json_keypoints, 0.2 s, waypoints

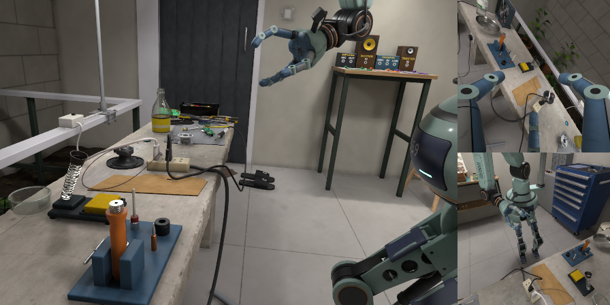R 354 -119 303, 73 54 -41, 64 -75 15, 97, tips 0 -61 147, 47 27 147, -47 27 147. Base. Camera 307 618 336, 16 -94 -31, -98 -19 6
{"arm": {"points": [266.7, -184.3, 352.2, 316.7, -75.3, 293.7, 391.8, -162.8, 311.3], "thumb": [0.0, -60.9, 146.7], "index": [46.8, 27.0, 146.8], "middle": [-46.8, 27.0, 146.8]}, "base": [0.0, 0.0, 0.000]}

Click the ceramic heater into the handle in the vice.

{"arm": {"points": [314.2, -151.2, 354.8, 351.9, -45.0, 290.9, 423.5, -111.1, 297.9], "thumb": [0.0, -52.9, 146.7], "index": [36.8, 21.0, 146.8], "middle": [-36.9, 21.0, 146.8]}, "base": [-0.1, 0.0, 0.000]}
